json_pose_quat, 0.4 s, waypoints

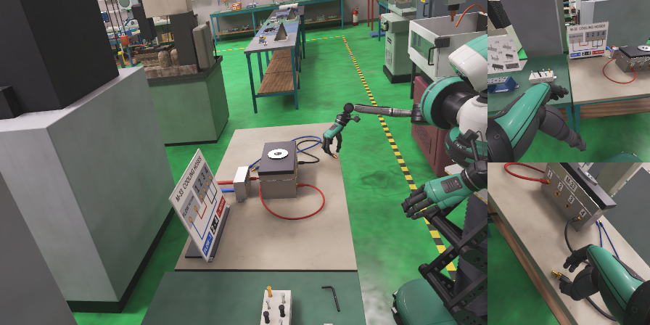R 367 -575 34, -1 6 -100, 98 18 0, 28, tips 15 26 124, 24 69 126, 6 68 125, -10 40 66, -21 39 60. L 369 251 260, -1 -51 -86, -100 3 -1, 96, tips 15 12 123, 21 -106 124, 4 -106 125, -13 -107 122, -28 -104 102. Base. Camera 868 1049 880, -3 -89 -45, -98 10 -14
{"right": {"position": [0.367, -0.575, 0.034], "rotation": [0.026, -0.639, -0.769, -0.020], "gripper": 0.028, "thumb": [0.015, 0.026, 0.124], "index": [0.024, 0.069, 0.126], "middle": [0.006, 0.068, 0.125], "ring": [-0.010, 0.040, 0.066], "little": [-0.021, 0.039, 0.060]}, "left": {"position": [0.369, 0.251, 0.260], "rotation": [0.189, 0.669, -0.694, 0.186], "gripper": 0.096, "thumb": [0.015, 0.012, 0.123], "index": [0.021, -0.106, 0.124], "middle": [0.004, -0.106, 0.125], "ring": [-0.013, -0.107, 0.122], "little": [-0.028, -0.104, 0.102]}, "base": [0.000, 0.000, 0.000]}

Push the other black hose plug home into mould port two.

{"right": {"position": [0.366, -0.574, 0.026], "gripper": 0.027, "index": [0.024, 0.068, 0.126], "middle": [0.006, 0.067, 0.125]}}
